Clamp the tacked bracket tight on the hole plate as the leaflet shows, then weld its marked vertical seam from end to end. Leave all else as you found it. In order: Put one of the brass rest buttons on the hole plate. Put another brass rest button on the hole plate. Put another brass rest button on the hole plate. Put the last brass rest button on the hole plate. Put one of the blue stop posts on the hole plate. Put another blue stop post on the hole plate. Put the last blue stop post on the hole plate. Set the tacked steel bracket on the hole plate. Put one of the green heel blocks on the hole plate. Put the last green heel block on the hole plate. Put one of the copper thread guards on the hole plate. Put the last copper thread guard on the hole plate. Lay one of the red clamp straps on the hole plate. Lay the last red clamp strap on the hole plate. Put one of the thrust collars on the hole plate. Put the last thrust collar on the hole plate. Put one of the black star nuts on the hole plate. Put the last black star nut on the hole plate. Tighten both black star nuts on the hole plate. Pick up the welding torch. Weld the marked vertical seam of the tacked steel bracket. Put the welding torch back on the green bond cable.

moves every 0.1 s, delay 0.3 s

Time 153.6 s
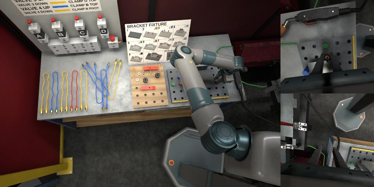C573 R705762333500600500401500490046e779688292 L638795362499600500509500400027e557705359

L500475499
L499464499
L497458499
L490456498e489473503
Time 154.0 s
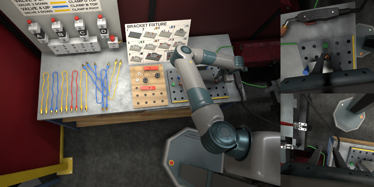C573 R705762333500600500401500490046e779688292 L638793362500600500509501400027e556705359

L482458497500501500503e480474500
L466463496e466475495
L452469494e453479489
L439476493e441483482
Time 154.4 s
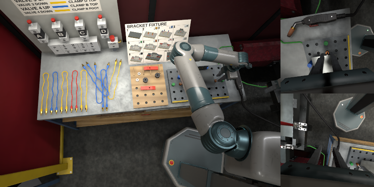C573 R705762333500600500401500490046e779688292 L637780362500600501509501400027e554699361

L432483492499501500500e435485476
L428490492
L426494491499501500503
L426497491
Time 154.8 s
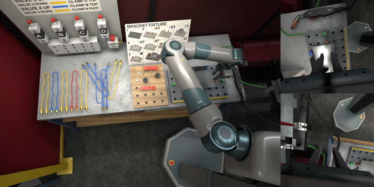C573 R705762333500600500401500490046e779688292 L623771361500600501508501400030e541691358

L426498491
L426499491500501501500
L426499491e442490449
L426499491e447489447
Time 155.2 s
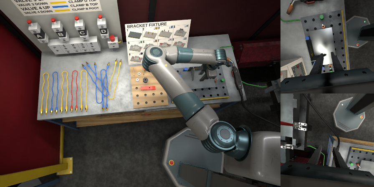C573 R705762333500600500401500490046e779688292 L600769359501600501507500400033e519688347

L426499491499501501503e448488443
L426499491
L426499491500501500503
L426500491
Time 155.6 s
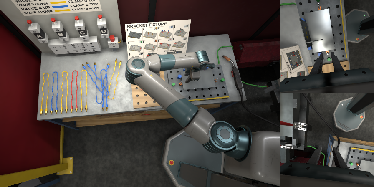C573 R705762333500600500401500490046e779688292 L573769356500600500506500400034e495684327

L426501491
L427505492500501501500
L428511492
L435518493
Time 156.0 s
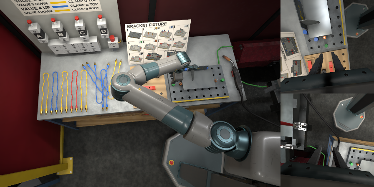C573 R705762333500600500401500490046e779688292 L550769354501600500505500400037e482682306

L442526493500501501503
L454533494
L465538495
L478538496
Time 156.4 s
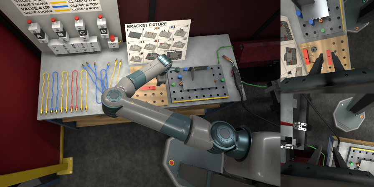C573 R705762333500600500401500490046e779688292 L529774352500600500504500400040e475680291

L488535497
L495527498
L498519499
L500510499
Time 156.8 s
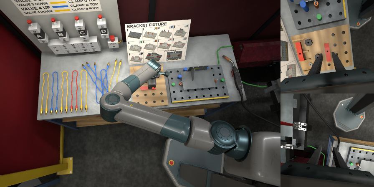C573 R705762333500600500401500490046e779688292 L520785351500600500503500400040e475680289

hold
hold
hold
hold
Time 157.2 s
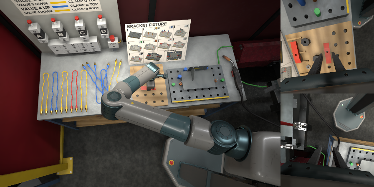C573 R705762333500600500401500490046e779688292 L519791351500600500503500400040e475681291

hold
hold
L502499499
hold
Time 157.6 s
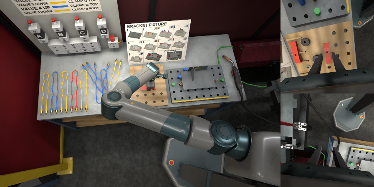C573 R705762333500600500401500490046e779688292 L519792351500600500503500400040e475681292

hold
hold
hold
L500506498
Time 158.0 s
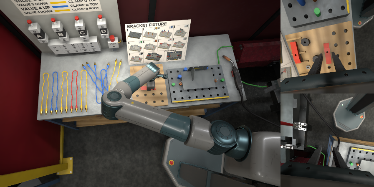C573 R705762333500600500401500490046e779688292 L519792351500600500503500400040e476681292

L500513498
L500518498
L501518499
L501512499
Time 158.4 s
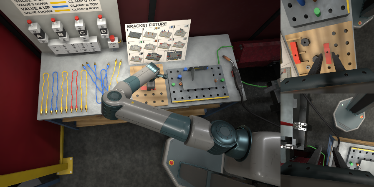C573 R705762333500600500401500490046e779688292 L519793351500600500503500400040e476682292

hold
hold
L501500499500500500460
hold
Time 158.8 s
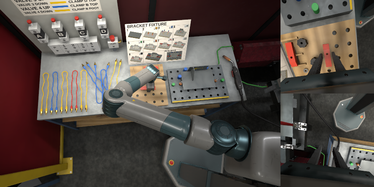C573 R705762333500600500401500490046e779688292 L519798351500600500503500400040e477683294

L501499499
hold
L501497499
L501485499
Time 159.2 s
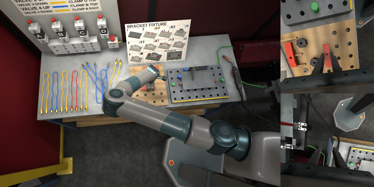C573 R705762333500600500401500490046e779688292 L519799351500600500503500400026e477683295

L503471499
L509455500500499500500
L517446500
L527446502500499500500
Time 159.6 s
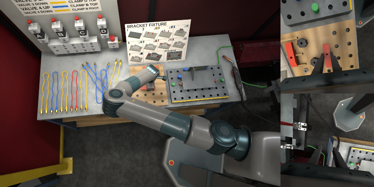C573 R705762333500600500401500490046e779688292 L519797351500600500503500400026e477683294

L537452503500499500500
L550463505500499500500
L560472505500498500500e514505539
L568482506e520505550
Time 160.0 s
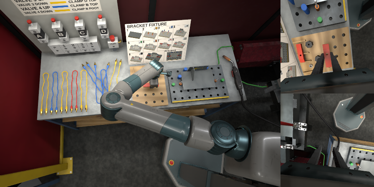C573 R705762333500600500401500490046e779688292 L525781351500600500504500400026e475680291

L572489506500498500500
L571496506
L568500506
L561503505500499499500
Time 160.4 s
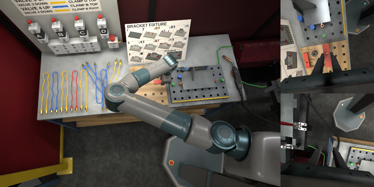C573 R705762333500600500401500490046e779688292 L543773353500600500506500400026e479681300

L553506504
L541510503
L529514501500499500500
L517515500
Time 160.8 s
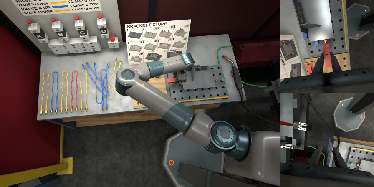C573 R705762333500600500401500490046e779688292 L564774355500600500508500400026e489684318

L508513499
L503508499
L501505499
hold
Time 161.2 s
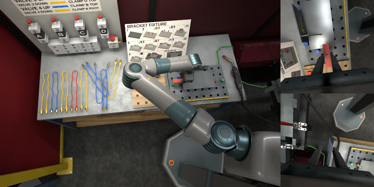C573 R705762333500600500401500490046e779688292 L573778356500600500509500400026e496688327

hold
hold
hold
L500502499
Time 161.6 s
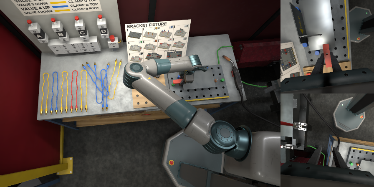C573 R705762333500600500401500490046e779688292 L573780356500600500509500400026e497689328

L500506499e502500503
L500509499
L500511499
L500515499
